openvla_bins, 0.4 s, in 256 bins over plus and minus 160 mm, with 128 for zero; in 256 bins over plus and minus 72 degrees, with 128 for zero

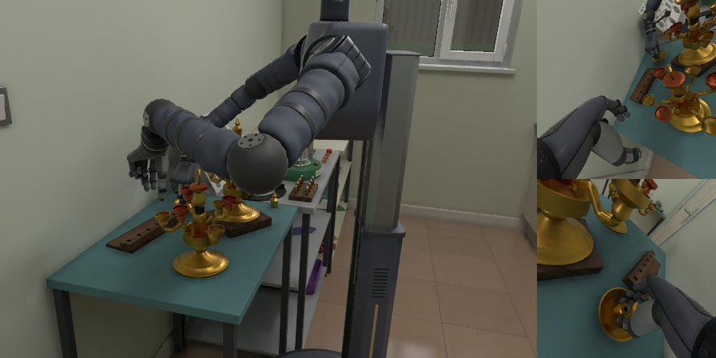R -293 75 1620, -3 94 33, -21 32 -92, 18, tips 15 30 124, 24 63 126, 6 63 125, -10 41 58, -21 40 53. L -268 25 1063, -3 94 33, 55 29 -78, 58, tips 15 -10 125, 23 -83 126, 6 -83 125, -10 -40 66, -22 -39 59. Base. Camera 656, 3 -94 -33

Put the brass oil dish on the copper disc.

135 95 78 128 116 124 6 129 132 127 128 126 127 128 125 127 127 129 127 128 129 127 128 128 128 128 128 128 155 128 128 128 128 128 128 128 128 128 128 128 128 128 128 128 128 128 128
